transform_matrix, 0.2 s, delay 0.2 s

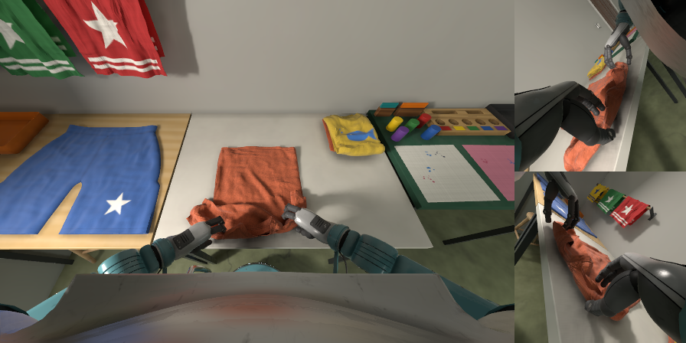R 295 -110 810, 27 26 -93, 65 66 38, 40, tips 15 19 125, 21 74 125, 4 74 125. L 256 126 810, 25 -27 -93, -63 69 -37, 40, tips 15 -19 124, 21 -74 125, 4 -75 125. Base. Head 0 57. Camera 139 0 1345, 54 0 -84, 0 -100 0
right matrix: -0.707 0.653 0.271 0.295 0.707 0.656 0.265 -0.110 -0.004 0.379 -0.926 0.810; gripper: 0.040; thumb: 0.015 0.019 0.125; index: 0.021 0.074 0.125; middle: 0.004 0.074 0.125
left matrix: -0.739 -0.626 0.248 0.256 -0.673 0.688 -0.272 0.126 0.000 -0.367 -0.930 0.810; gripper: 0.040; thumb: 0.015 -0.019 0.124; index: 0.021 -0.074 0.125; middle: 0.004 -0.075 0.125
base: 0.000 0.000 0.000
head: 0.000 1.000

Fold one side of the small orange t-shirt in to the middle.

right matrix: -0.707 0.653 0.271 0.291 0.707 0.656 0.265 -0.112 -0.004 0.379 -0.925 0.815; gripper: 0.041; thumb: 0.015 0.018 0.124; index: 0.021 0.074 0.126
left matrix: -0.739 -0.626 0.247 0.253 -0.673 0.687 -0.272 0.128 0.000 -0.367 -0.930 0.817; thumb: 0.016 -0.019 0.125; index: 0.021 -0.075 0.126; middle: 0.003 -0.075 0.125
head: -0.003 1.000
